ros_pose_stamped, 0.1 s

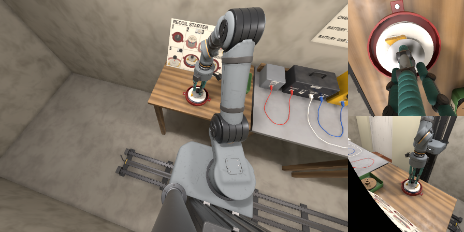R 529 185 880, 0 -1 -100, 83 56 0, 37. Base. Camera -2 187 1562, 41 12 -90, 29 -96 0
pose: {position: {x: 0.5290, y: 0.1848, z: 0.8801}, orientation: {x: 0.471, y: 0.882, z: -0.002, w: 0.003}}
gripper: {position: 0.0366}
base: {forward: 0.0000, left: 0.0000, turn_left: 0.000}

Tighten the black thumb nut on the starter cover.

pose: {position: {x: 0.5291, y: 0.1849, z: 0.8801}, orientation: {x: 0.260, y: 0.966, z: 0.002, w: 0.000}}
base: {forward: 0.0000, left: 0.0001, turn_left: 0.000}
